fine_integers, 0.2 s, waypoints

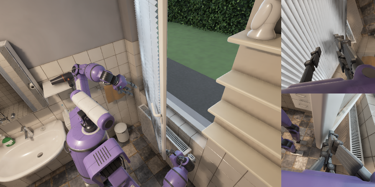R 433 -186 933, 1 75 -66, 100 -1 0, 0. L 389 185 1411, 66 2 -75, -72 33 -61, 46. Camera 39 -607 2064, 36 68 -64, 83 -54 -11
43330,-18557,93341,-17229,-17116,-7815,0,38914,18471,141098,-14587,20253,-5170,4605

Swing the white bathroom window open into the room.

39396,-16989,93384,-16379,-17750,-7365,51,38968,23897,140308,-15056,19784,-4255,4605
